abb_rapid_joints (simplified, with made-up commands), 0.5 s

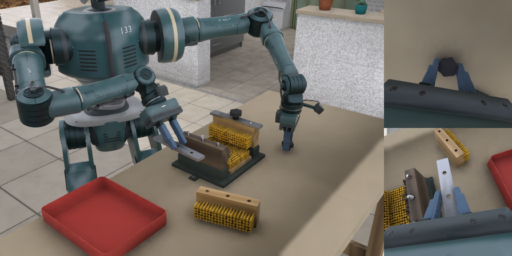R joints 77 3 -91 111 -146 88 84, 411 123 129, 63 28 -73, 40 -92 0, 27. L joints -35 98 8 95 -85 62 55, 359 519 21, 0 -1 -100, 74 -67 0, 36. Torso joints 365. Base. Camera 1381 -186 674, -84 31 -44, 35 94 -1
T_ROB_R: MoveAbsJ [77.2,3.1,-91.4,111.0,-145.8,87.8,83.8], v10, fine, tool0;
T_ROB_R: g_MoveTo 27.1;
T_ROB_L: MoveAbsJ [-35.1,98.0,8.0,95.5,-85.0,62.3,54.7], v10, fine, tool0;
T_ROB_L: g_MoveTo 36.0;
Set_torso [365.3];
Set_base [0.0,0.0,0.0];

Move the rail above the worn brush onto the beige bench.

T_ROB_R: MoveAbsJ [71.1,14.8,-99.4,114.2,-155.8,82.2,88.5], v300, fine, tool0;
T_ROB_R: g_MoveTo 1.3;
T_ROB_L: MoveAbsJ [-35.6,98.0,8.0,95.3,-84.8,61.8,54.6], v10, fine, tool0;
T_ROB_L: g_MoveTo 26.1;
Set_torso [364.4];
Set_base [-0.2,0.0,0.0];
